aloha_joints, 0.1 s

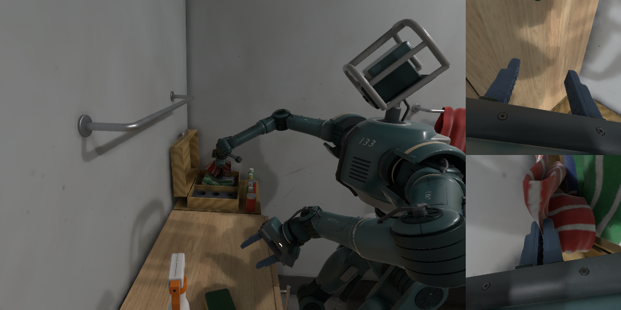R joints 97 50 -120 77 49 -88 40, 549 -532 140, 12 -80 -58, 13 60 -79, 3. L joints 97 57 -126 135 18 -50 -4, 432 152 100, 66 -30 -69, 63 -29 72, 58. Torso joints 391. Base. Camera 513 781 585, -2 -95 -30, -100 1 3
[1.701, 0.990, -2.207, 2.354, 0.322, -0.873, -0.074, 0.53, 1.692, 0.881, -2.098, 1.345, 0.851, -1.531, 0.690, 0.03, 0.391, 0.000, 0.000, 0.000]

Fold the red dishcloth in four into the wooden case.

[1.702, 0.990, -2.207, 2.355, 0.323, -0.873, -0.075, 0.53, 1.730, 0.926, -2.052, 1.325, 0.920, -1.481, 0.584, 0.00, 0.391, 0.000, 0.000, 0.000]
